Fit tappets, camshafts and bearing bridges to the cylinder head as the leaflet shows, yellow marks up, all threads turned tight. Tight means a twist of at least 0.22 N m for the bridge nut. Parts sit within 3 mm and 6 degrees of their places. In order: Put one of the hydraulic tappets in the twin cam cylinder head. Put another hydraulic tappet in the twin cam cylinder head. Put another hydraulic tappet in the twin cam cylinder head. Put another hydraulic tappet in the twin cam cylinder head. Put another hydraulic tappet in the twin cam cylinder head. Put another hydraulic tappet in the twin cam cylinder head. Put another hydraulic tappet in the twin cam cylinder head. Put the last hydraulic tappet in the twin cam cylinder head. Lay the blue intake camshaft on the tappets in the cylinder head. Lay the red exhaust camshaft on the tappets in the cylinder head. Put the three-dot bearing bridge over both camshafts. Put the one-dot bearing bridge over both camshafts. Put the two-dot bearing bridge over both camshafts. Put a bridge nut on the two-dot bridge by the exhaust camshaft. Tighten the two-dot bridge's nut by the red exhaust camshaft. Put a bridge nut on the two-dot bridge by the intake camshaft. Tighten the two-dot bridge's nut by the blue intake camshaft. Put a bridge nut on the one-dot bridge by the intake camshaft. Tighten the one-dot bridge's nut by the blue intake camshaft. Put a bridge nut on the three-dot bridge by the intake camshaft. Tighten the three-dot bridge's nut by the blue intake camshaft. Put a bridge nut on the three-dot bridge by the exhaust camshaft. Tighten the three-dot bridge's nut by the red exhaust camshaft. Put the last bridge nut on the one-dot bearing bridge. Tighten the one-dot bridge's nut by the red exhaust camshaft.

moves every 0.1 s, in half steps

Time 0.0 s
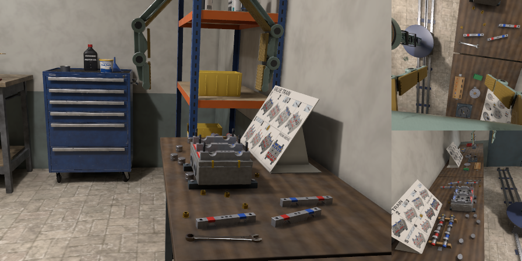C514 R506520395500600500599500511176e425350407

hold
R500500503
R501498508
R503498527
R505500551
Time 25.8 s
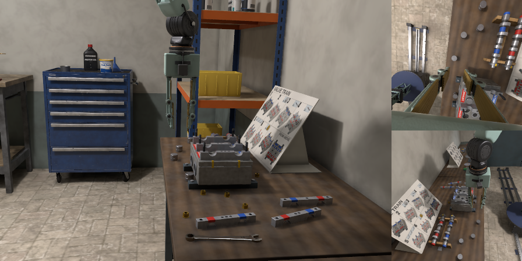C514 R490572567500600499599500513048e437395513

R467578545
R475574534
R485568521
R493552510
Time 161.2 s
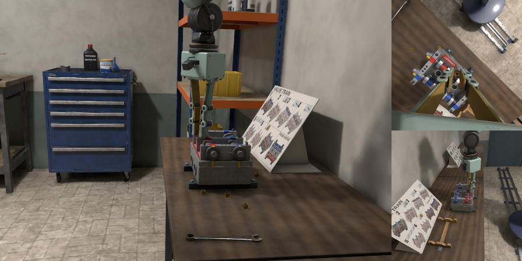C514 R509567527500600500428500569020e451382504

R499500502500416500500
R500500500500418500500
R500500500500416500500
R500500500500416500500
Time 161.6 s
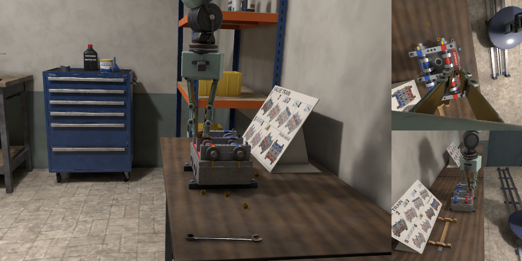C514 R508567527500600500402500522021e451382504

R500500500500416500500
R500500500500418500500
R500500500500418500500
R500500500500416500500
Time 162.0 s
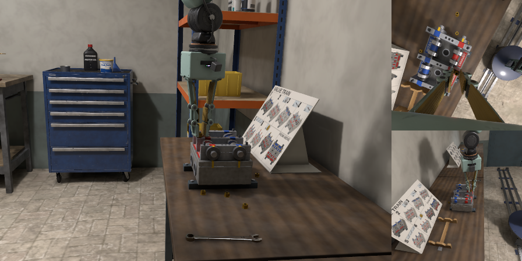C514 R508567527500600500411500454020e451382504

R500500500500416500500
R500500500500418500500
R500500500500418500500
R500500500500416500500
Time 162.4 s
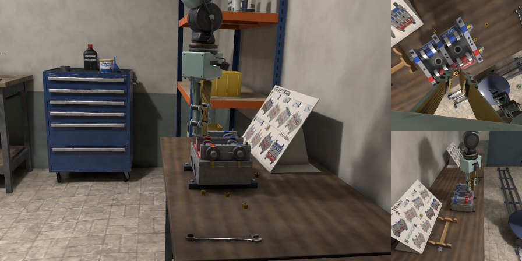C514 R508567527500600500447500415020e451382504

R500500500500416500500
R500500500500416500500
R500500500500416500500
R500500500500418500500
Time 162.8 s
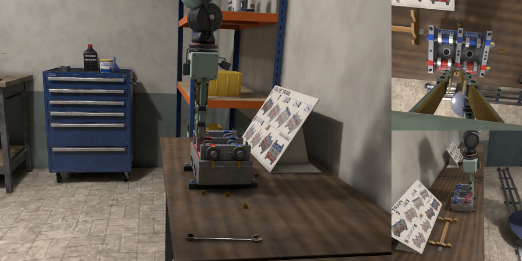C514 R508567527500600500515500401020e451382504

R500500500500418500500
R500500500500416500500
R500500500500416500500
R500500500500416500500
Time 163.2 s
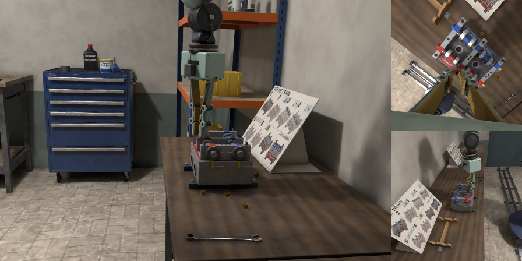C514 R508567527500600500570500428020e451382504

R500500500500418500500
R500500500500418500500
R500500500500416500500
R500500500500416500500
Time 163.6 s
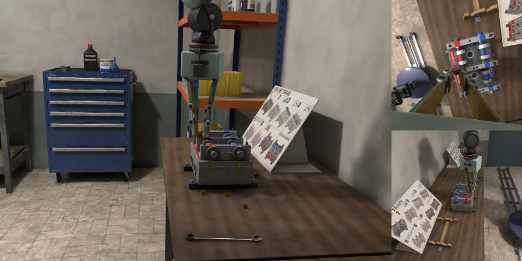C514 R508567527500600500598500482020e451382504

R500500500500418500500
R500500500500418500500
R500500500500416500500
R500500500500416500500
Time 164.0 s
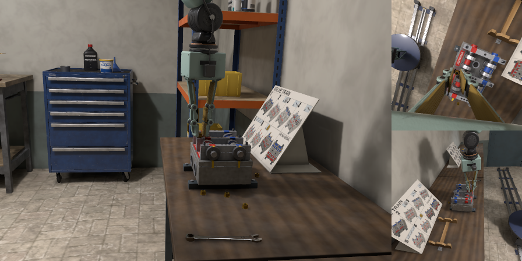C514 R508567527500600500591500542020e451382505

R500500500500416500500
R500500500500416500500
R500500500501426498500
R500500500501456498500
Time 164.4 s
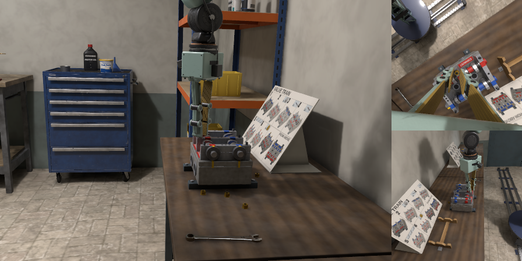C514 R508567527500600500551500586020e451382504

R500500500500484500500
hold
R500500500500502500480
hold
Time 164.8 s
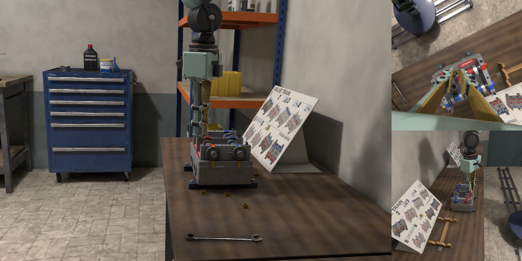C514 R508567527500600500545500589021e451382504

hold
hold
hold
hold
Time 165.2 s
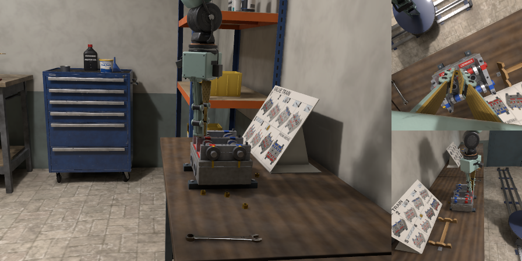C514 R508567527500600500545499589012e451382504

R500500500500508500500
R501500498500538500500
R501500498500568500500
R500500500500582500500
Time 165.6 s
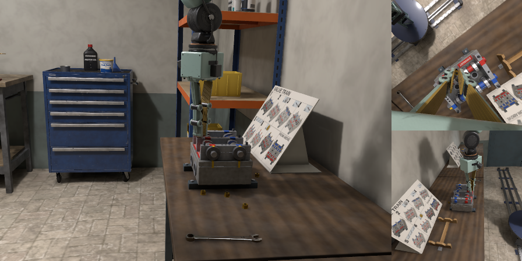C514 R508567527500600500561499579012e451382504

R500500500500582500500
R500500500500582500500
R501500498500584500500
R501500498500584500500
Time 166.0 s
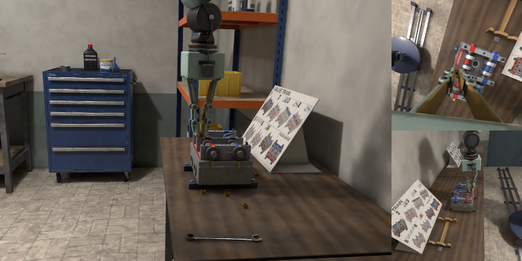C514 R508567527501600500597499522012e451382505

R501500498500584500500
R500500500500584500500
R501500498500584500500
R501500498500582500500
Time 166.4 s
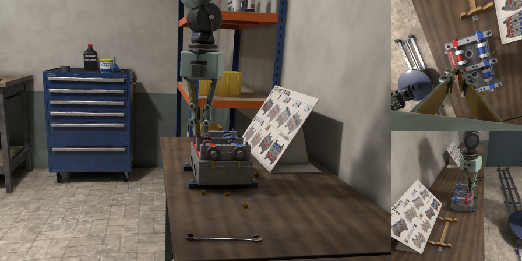C514 R508567527500600500592500461012e451382505

R501500498500582500500
R501500498500584500500
R501500498500584500500
R501500498500584500500
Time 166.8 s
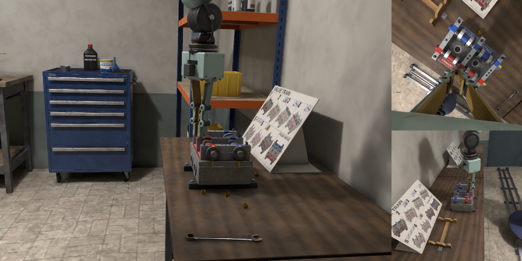C514 R508567527500600500553500415012e451382505

R501500498500584500500
R501500498501584498500
R501500498501582498500
R501500498500582500500
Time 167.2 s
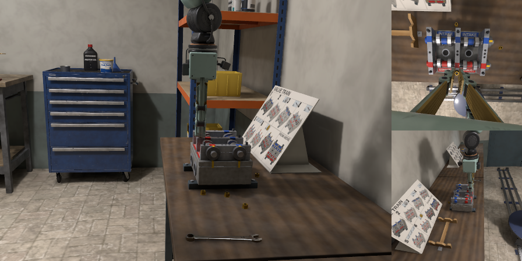C514 R508567527501600500494500400012e451382505

R501500498500584500500
R501500498500584500500
R501500498500584500500
R501500498500584500500
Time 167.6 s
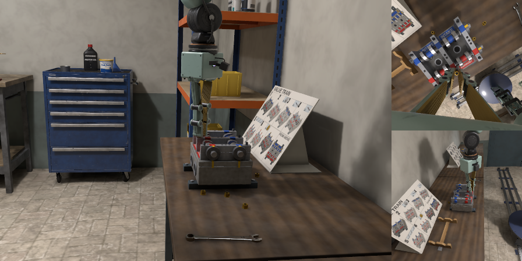C514 R508567527500600500437500423012e451382505

R501500498500584500500
R501500498500582500500
R500500497500582500500
R500500497501584498500
